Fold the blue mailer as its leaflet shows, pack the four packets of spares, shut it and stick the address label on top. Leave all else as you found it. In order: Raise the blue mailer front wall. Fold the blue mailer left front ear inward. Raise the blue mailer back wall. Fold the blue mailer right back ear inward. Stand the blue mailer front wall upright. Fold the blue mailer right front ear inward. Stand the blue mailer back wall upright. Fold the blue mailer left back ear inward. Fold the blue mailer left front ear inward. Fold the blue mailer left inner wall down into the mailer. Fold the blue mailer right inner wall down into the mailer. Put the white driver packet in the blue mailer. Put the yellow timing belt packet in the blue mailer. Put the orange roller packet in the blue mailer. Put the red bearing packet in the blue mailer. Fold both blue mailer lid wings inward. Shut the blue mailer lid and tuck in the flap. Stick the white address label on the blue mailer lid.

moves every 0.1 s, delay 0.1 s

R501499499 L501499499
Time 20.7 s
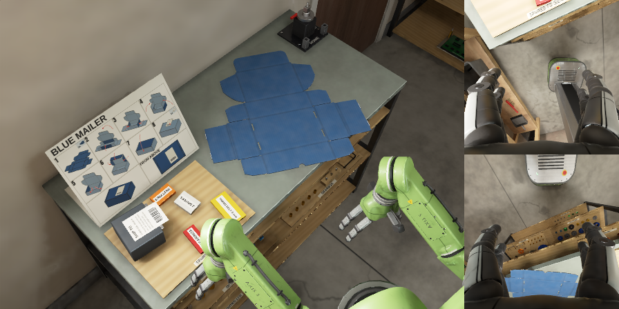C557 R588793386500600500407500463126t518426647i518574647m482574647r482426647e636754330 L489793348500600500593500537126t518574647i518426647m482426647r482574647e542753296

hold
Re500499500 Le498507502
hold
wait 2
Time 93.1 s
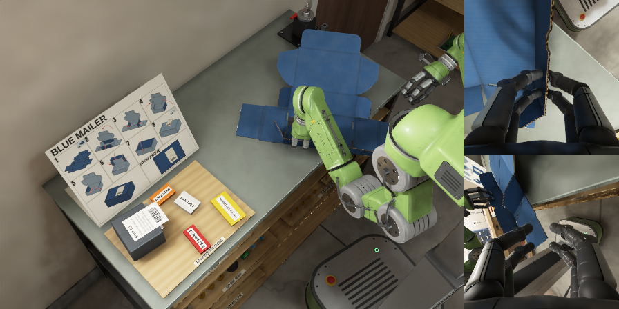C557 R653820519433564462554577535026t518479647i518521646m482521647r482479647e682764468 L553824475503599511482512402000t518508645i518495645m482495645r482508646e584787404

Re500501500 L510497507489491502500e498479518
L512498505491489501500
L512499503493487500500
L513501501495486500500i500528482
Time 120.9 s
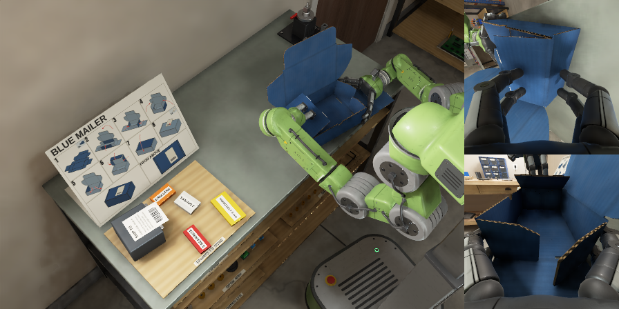C557 R599830521417518447445495583126t518413637i518588637m482587638r482411636e666785486 L553815488541573555437567459058t518536647i518463646m482464647r482536647e581781399

Rt501501501i500493504m500495503r500508505
Rt501499499i500496502m500498501r500506503
Rt500498499i500498501m500499500r500504502
Rt500498499i500499501m500501500r500503502 Li500501501
hold
Ri500499501r500502501
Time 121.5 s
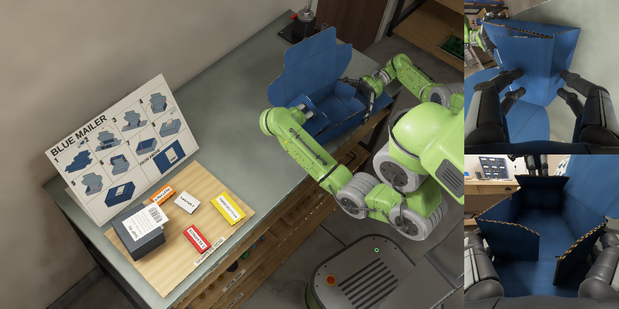C557 R599830521417518447445495583126t518412637i518589636m482587638r482410636e666785486 L553815488541573555437566459057t518536647i518463646m482464647r482536647e581781399

R500499499t500498499i500502499m500503498r500499499
Rt500502502i500501500m500500499r500499500
Rt500504503m500499500 Li500502500
Rt500508504i500485508m500486507r500513507
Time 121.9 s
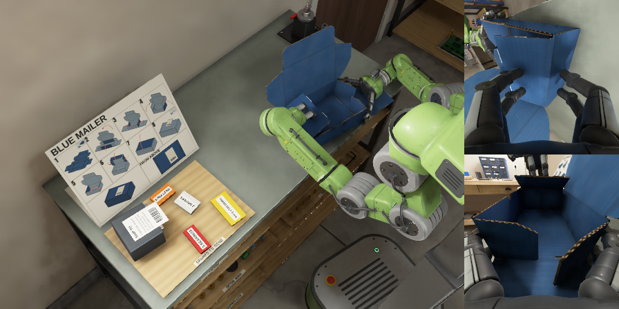C557 R599830520417518447445495583126t518410636i518593634m482590636r482409635e666785486 L553815488541573555437566459057t518536647i518463647m482464647r482536647e581781399

Rt500516507i500470513m500472511r500527511
Rt500523509i500458514m500461513r500538513
Ri500464512m500463511r500537512
Ri500466511
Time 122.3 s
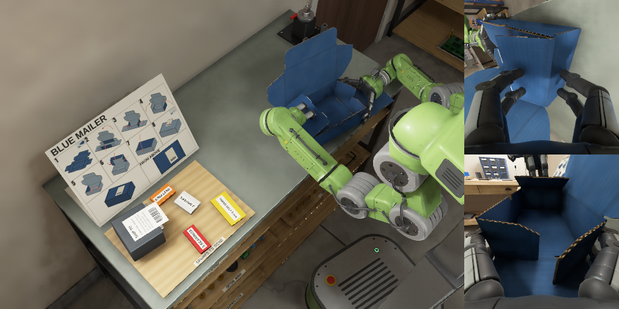C557 R599830521417518447445495583126t518415639i518586638m482585639r482412637e666785486 L553815488541573555437566459056t518536647i518464647m482464647r482536647e581781399

Rm500465510
hold
Rr500537511
hold
Rt500514506i500475509m500474509r500528510 Li500501499
Rt500505502i500492504m500491504r500509504
Rt500499500i500501500m500501500r500499500
Rt500499499i500501499m500501499r500499499
